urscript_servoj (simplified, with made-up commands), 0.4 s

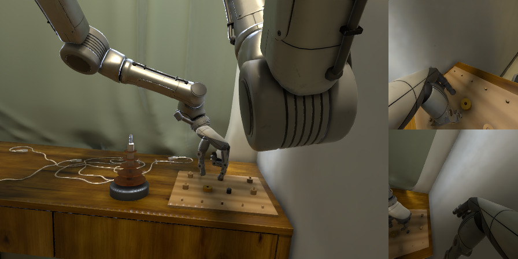R joints 34 -9 -33 113 -15 -115 35, 562 13 370, 0 0 -100, 100 0 0, 104, tips 9 -10 133, 25 112 135, 7 113 135, -11 113 131. L joints 37 42 -57 81 90 -49 -43, 587 186 59, -16 -7 -98, -33 94 -1, 24, tips 14 -23 134, 17 -79 136, 7 -47 80, -11 -43 71. Torso joints 889. Camera 26 -244 323, 72 67 -18, 68 -73 7
right: servoj([0.5852, -0.1626, -0.5707, 1.9745, -0.2585, -2.0137, 0.6191])
right: rq_move(0)
right: set_thumb([0.009, -0.010, 0.133])
right: set_index([0.025, 0.112, 0.135])
right: set_middle([0.007, 0.113, 0.135])
right: set_ring([-0.011, 0.113, 0.131])
left: servoj([0.6450, 0.7273, -0.9888, 1.4173, 1.5650, -0.8591, -0.7445])
left: rq_move(196)
left: set_thumb([0.014, -0.023, 0.134])
left: set_index([0.017, -0.079, 0.136])
left: set_middle([0.007, -0.047, 0.080])
left: set_ring([-0.011, -0.043, 0.071])
set_torso([0.889])

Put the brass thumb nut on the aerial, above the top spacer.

right: servoj([0.5852, -0.1623, -0.5698, 1.9736, -0.2577, -2.0128, 0.6189])
left: servoj([0.5719, 0.7443, -1.0129, 1.5054, 1.4040, -0.7366, -0.5272])
left: set_index([0.016, -0.078, 0.136])
